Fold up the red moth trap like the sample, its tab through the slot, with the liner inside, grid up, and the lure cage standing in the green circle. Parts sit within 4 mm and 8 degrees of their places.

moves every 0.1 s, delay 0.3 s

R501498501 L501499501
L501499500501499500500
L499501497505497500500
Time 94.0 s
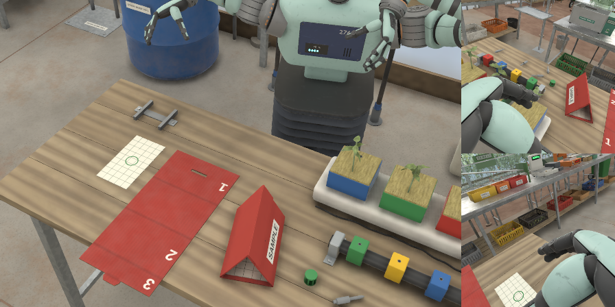C545 R458680543506558419400509499080t513490603i518589604m503590605e452680643 L575671515422561486468480593081t513510603i518411604m503411605e666658515

L495504492513493499500e490496497
L492508486520487497500e483491496
L489512481526481495500e476489494
L488515478531474494500e470487494
L489517477532467492500e465485495
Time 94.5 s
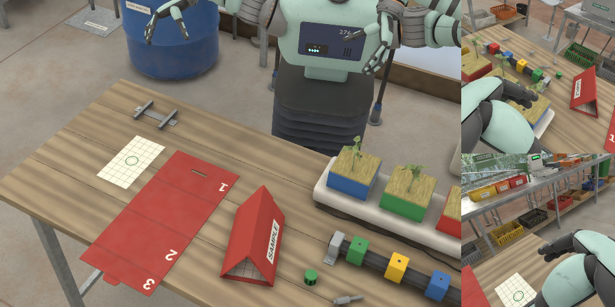C545 R458680543506558419400509499080t513490603i518589604m503590605e452679643 L572673512425565489457465583081t513510603i518411604m503411605e662656513

L491517476531462489500e461483498
L493515476528458488500e459481502
L495509475523455488500e459481505
L498500475518453489500e459480509
L500493477512454491500e464482512
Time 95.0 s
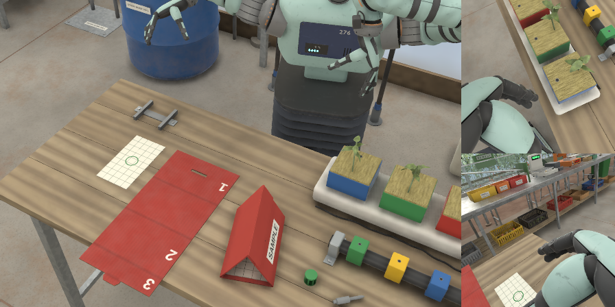C545 R458680543506558419400509499080t513490603i518589604m503590605e452679643 L567683500442581490419444520081t513510603i518411604m503411605e647649511

L501486479507458493500e467486512
L501481482503463496500e471488512
L500480486499470498500e477490512
L500482490498478499500e482492510
L501486494498486500500e488495506
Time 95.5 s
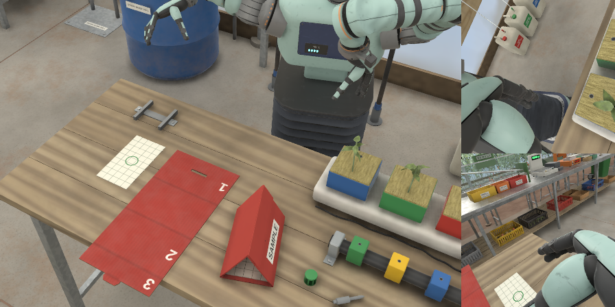C545 R458680543506558419400509499080t513490603i518589604m503590605e452679643 L567681486471593477430463438081t513510603i518411604m503411605e626639516

L501492498
hold
L502499500500500500500
hold
hold
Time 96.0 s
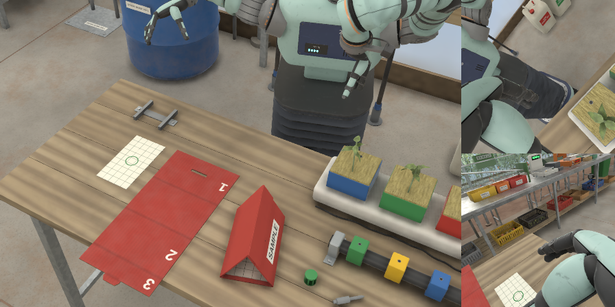C545 R458680543506558419400509499080t513490603i518589604m503590605e452679643 L566674482480593468451463421081t513510603i518411604m503411605e618635521

L501499502
R501499500499500498500
R501501497499500495500
R501503494498500492500
R502504492498501488500e494505490
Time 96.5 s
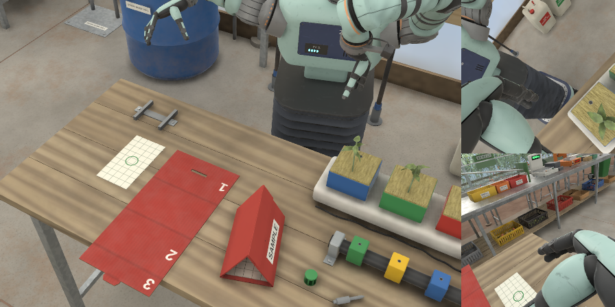C545 R458680543507558419400510499080t513490603i518589604m503590605e452680643 L566674482481593468451463421081t513510603i518411604m503411605e618635521

R502504489498501485500e492507487
R502505487497501483500e492508486
R501506486497502481500e492509484
R501505484498503479500e491508483
R500504484499503479500e492506482
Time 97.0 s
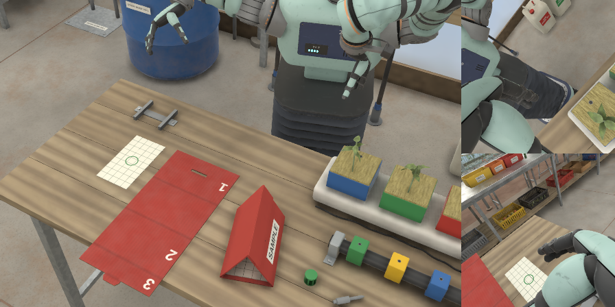C545 R458683538518552417405531499080t513490603i518589604m503590605e450682639 L566675482480593468451463421081t513510603i518411604m503411605e618635521

R498503484499503481500e492509481
R496502486500503483500e493509480
R494500487502503485500e493507480
R493498488502503487500e494506478
R492497488503503489500e494506477
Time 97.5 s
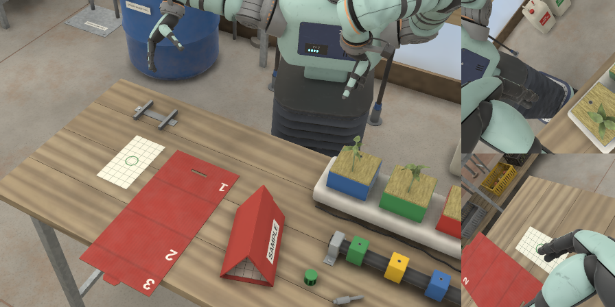C545 R457686528532540414425567503080t513490603i518589604m503590605e445688628 L566675482480593468451463421081t513510603i518411604m503411605e618635521

R493496488504502489500e494505475
R494494488504501489500e495503474
R496493488504501490500e495503474
R497491488505500490500e496500471
R499487487505500490500e497495473
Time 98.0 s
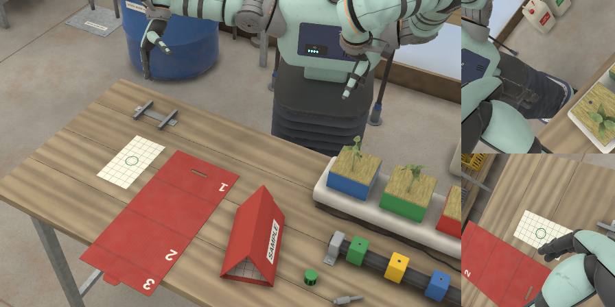C545 R453685521537537415443582511080t513490603i518589604m503590605e442691616 L566674482480593468451463421081t513510603i518411604m503411605e618635521

R500485487504499491500e498495473
R501481484500497494500e499495473
R505478478494492501500e501499470
R511473468486486510500e501507464
R522467457477480519500e504511454
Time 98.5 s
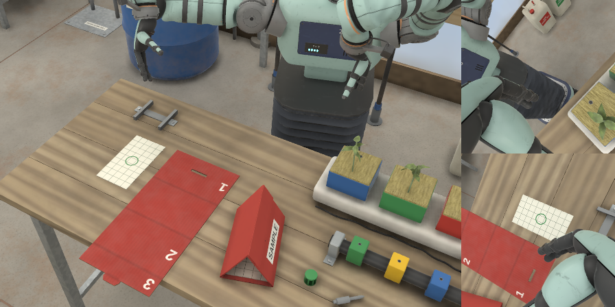C545 R452679513546536419458589516080t513490603i518589604m503590605e441689601 L566675482480593468451463421081t513510603i518411604m503411605e618635521

R537463446472476526500e509512444
R554465437474476526500e516505437
R567484432483481519500e523499435
R568506434495487509500e526493443
R563524441504493503500e526489454
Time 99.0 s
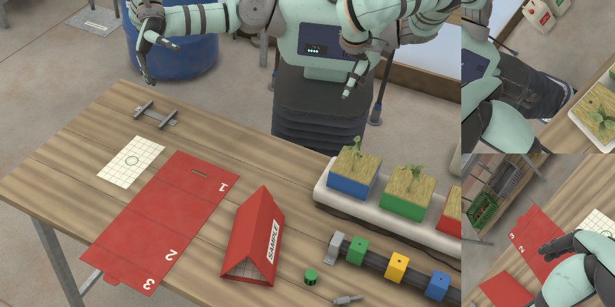C545 R464664491562527427435570471080t513490603i518589604m503590605e442691581 L566674482481593468451463421081t513510603i518411604m503411605e619635521

R556534450508497502500e527487460
R551535458509500503500e528484465
R546534464509501506500e529481469
R540531469507503508500e529479474
R532527473505505510500e530479477
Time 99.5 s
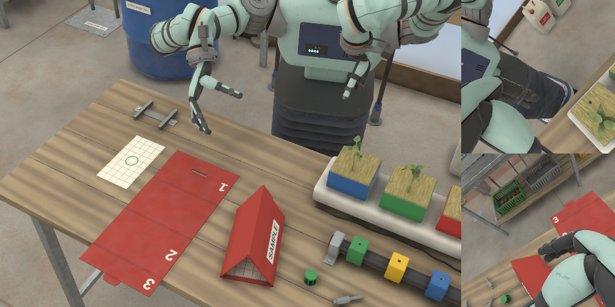C545 R500676456569539440431561461080t513490603i518589604m503590605e459683550 L566674482481593468451463421081t513510603i518411604m503411605e618635521

R524522477503505512500e530477481
R516516480500506513500e529478484
R509509482498506513500e529476487
R503503484498507513500e529477490
R497497486497507513500e527480492 Le498502498
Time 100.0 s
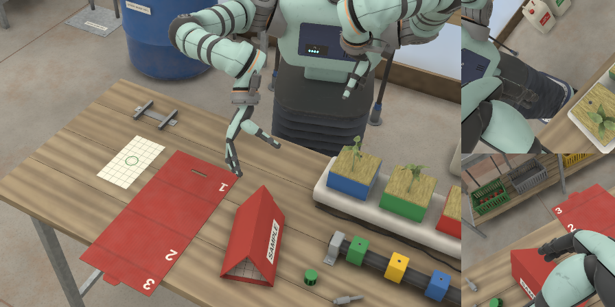C545 R513690442557556439419551471080t513490603i518589604m503590605e471673540 L566674482480593468451463421081t513510603i518411604m503411605e618635521

R492492489496507513500e524482495
R487489493496507514500e522483496
R484484496496507514500e518484500
R483482498497507513500e516487501
R483482500498507512500e515489501
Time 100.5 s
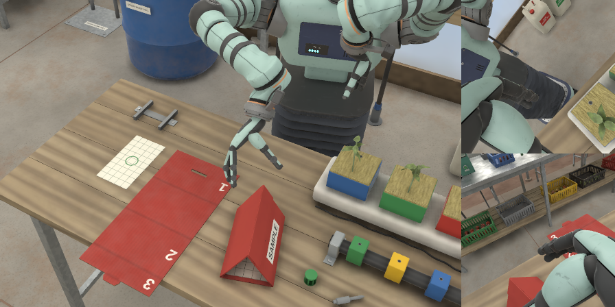C545 R510689433531564429405525481080t513490603i518589604m503590605e487658536 L567674482480593468451463421081t513510603i518411604m503411605e619635521

R484483502498506510500e512491500
R486484503498505508500e509494499
R489487503499504506500e508496499
R493491502499503504500
R497495502499502503500
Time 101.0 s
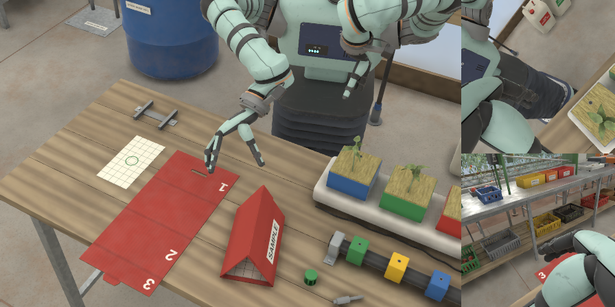C545 R500680432509565424400504492080t513490603i518589604m503590605e493651537 L567674482480593468451463421081t513510603i518411604m503411605e619635521

R500497502
R501498502500500500500
hold
hold
hold
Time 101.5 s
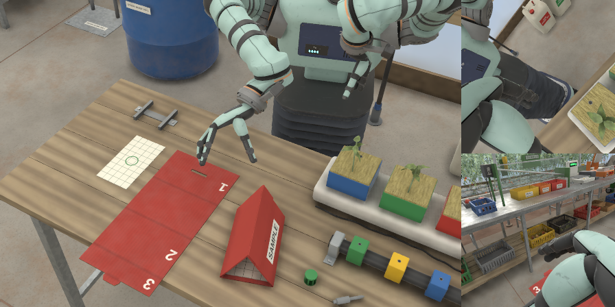C545 R498678432504564423400500495080t513490603i518589604m503590605e494649538 L566674482480593468451463421081t513510603i518411604m503411605e619635521

hold
R501498502
R501497503
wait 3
B500499500
B500493500
B500483501
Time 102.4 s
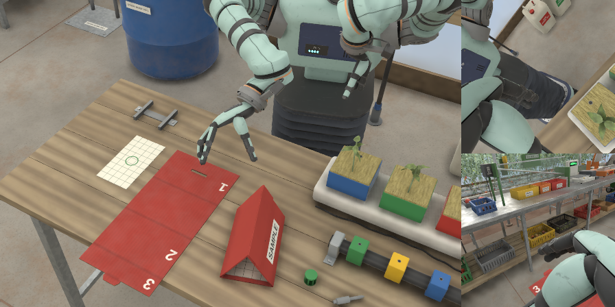C545 R498678433504564424400500495080t513490603i518589604m503590605e494649538 L566674482480593468451463421081t513510603i518411604m503411605e619635521

B500472502
B499462503
B499453503
B499446503
B500440503
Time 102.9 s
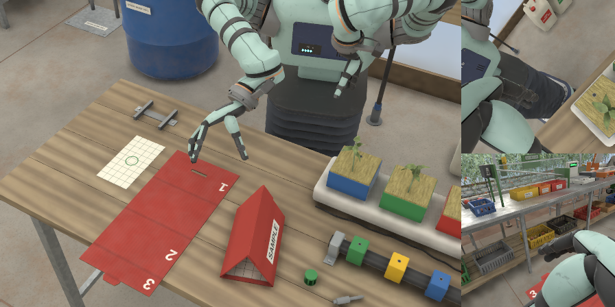C545 R491677434504564424400500494080t513490603i518589604m503590605e487649539 L560675483480593468452463421081t513510603i518411604m503411605e612635523

B500436504
B499435504
B499435504
B500436504
B500439504
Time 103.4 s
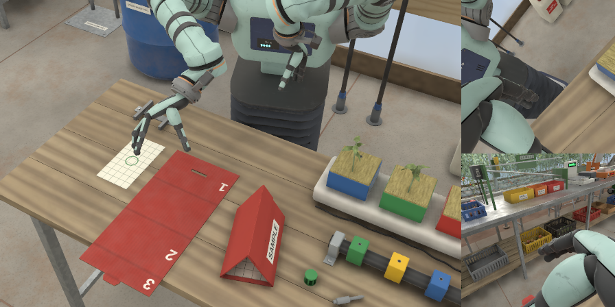C545 R461678440505564424400500493080t513490603i518589604m503590605e459649545 L529675490481593468453463420081t513510603i518411604m503411605e584635530

B499444503
B499451503
B499459503
B500469502
B500480501
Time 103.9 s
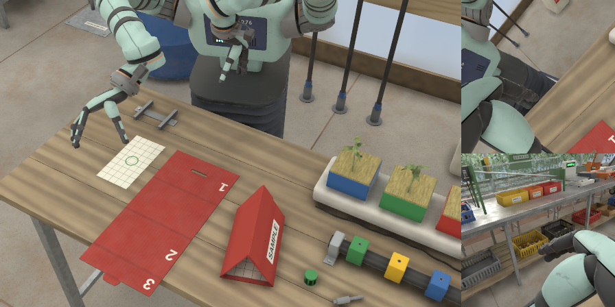C545 R430678446507564424400501492080t513490603i518589604m503590605e427649550 L497675497482593468453463420081t513510603i518411604m503411605e552635537

B500490500
hold
hold
hold
hold
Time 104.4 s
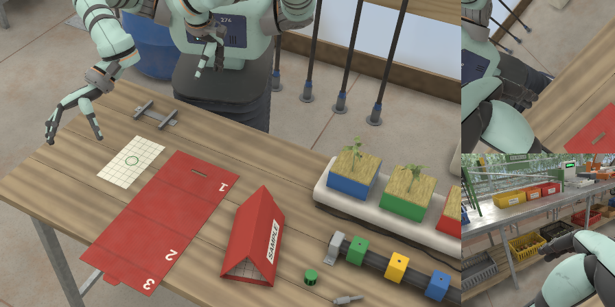C545 R419678448507564424400500491080t513490603i518589604m503590605e413649553 L486674499482593468454463419081t513510603i518411604m503411605e538635540

hold
hold
hold
R502498501
hold
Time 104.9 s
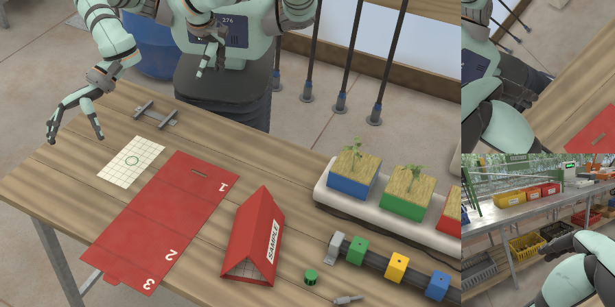C545 R420678448507564424400500491080t513490603i518589604m503590605e412649553 L486674499482593468454463419081t513510603i518411604m503411605e537635540

hold
R500503501 L500503501
R500511500e499512495 L500510500e499514493
R500519499501500500500e497520493 L500518499501500500500e501523489
R499526498e495524492 L501525498e503528487
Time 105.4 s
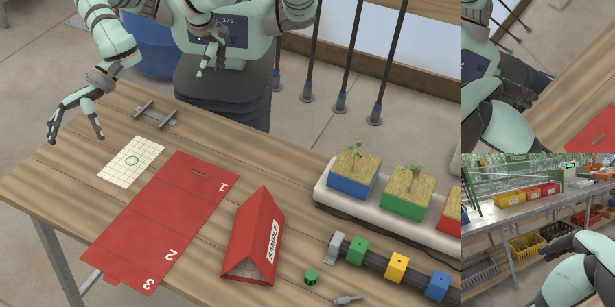C545 R420678448507564424400500491080t513490603i518589604m503590605e412649553 L487675499482593468454463419081t513510603i518411604m503411605e537635540

R500527498e494523493 L501527498e506528487
R501525501e493524493 L501525501e505528487
R501518503e494522494 L501519503500500500500e503525489
R500516503500500500500e494522494 L501518503e502525490
R500518502e495523493 L500519503e502526489
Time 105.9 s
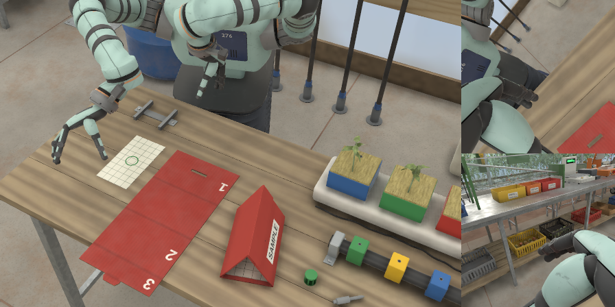C545 R420692446507565425400500491080t513490603i518589604m503590605e410658550 L487688497482593469454464419081t513510603i518411604m503411605e540646535

R501518501e495523493 L500518502e502526489
R501515502e494522494 L501516502e502524491
R501512503e494521495 L501515503e502524492
R501507504499500500500e495520496 L501510504499500500500e501522493
R501499505e497513498 L501502505e500515497
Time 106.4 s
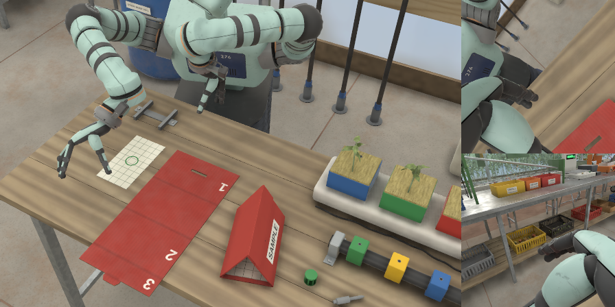C545 R420703446507565425400500491080t513490603i518589604m503590605e406669548 L487699498482593469454464419081t513510603i518411604m503411605e543660529

R501495504499500500500 L501497505
R501495503
hold
hold
R500503498 L500503499499500501500
